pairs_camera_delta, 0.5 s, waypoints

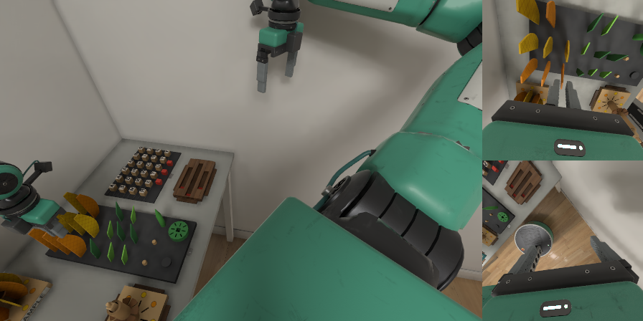R 91 -212 563, 0 70 71, 67 -52 52, 110. L -459 178 543, 0 70 71, 98 13 -13, 13. Base. Camera 655, 0 -70 -71

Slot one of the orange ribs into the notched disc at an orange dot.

R: position x=+0 y=+0 z=+0 rotation rx=+0.1 ry=+0.0 rz=+0.0 | L: position x=+0 y=+17 z=+17 rotation rx=+0.0 ry=-0.1 rz=+0.0 | base forward=+0 left=+0 turn_left=+0.0
